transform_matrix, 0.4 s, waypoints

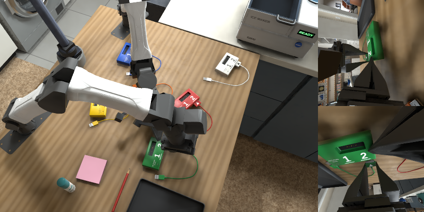R 521 -90 902, 33 10 -94, -30 96 0, 25. L 464 -91 906, 83 -42 -37, -33 17 -93, 0. Camera 622 -347 1680, -25 41 -88, 84 55 2
right matrix: -0.898 -0.295 0.326 0.521 -0.276 0.955 0.103 -0.090 -0.342 0.003 -0.940 0.902; gripper: 0.025
left matrix: -0.455 -0.329 0.828 0.464 -0.891 0.171 -0.422 -0.091 -0.003 -0.929 -0.371 0.906; gripper: 0.000

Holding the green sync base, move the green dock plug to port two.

right gripper: 0.020
left matrix: -0.455 -0.329 0.827 0.464 -0.891 0.171 -0.422 -0.091 -0.003 -0.929 -0.371 0.906
